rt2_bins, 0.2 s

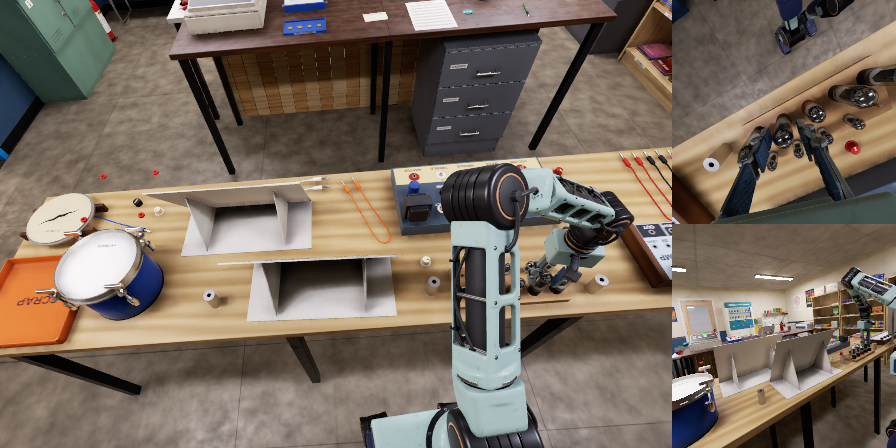R 361 -341 95, 0 -1 -100, 32 95 -1, 44. Base. Camera 28 195 945, 57 -3 -82, -13 -99 -6

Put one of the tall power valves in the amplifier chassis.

0 128 128 127 128 128 128 173 128 128 128
